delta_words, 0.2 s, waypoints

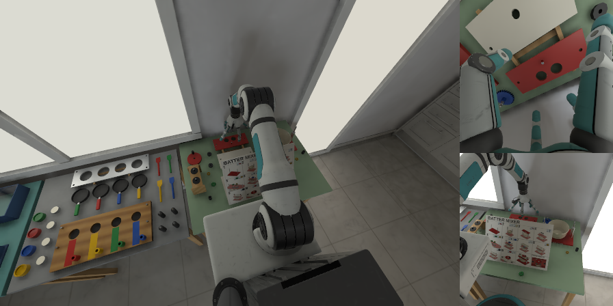R 34 854 746, 1 100 -1, -37 1 93, 128, tips 0 -73 147, 111 -36 131, 42 57 147, -42 58 147, -113 -37 129. Base. Camera 1794, 0 83 56, 100 0 0

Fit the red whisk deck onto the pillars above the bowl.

R left 24 down 40 away 15 cw 5 open 1t500501500i502499498m501501499r500501500l500500500 B500500500
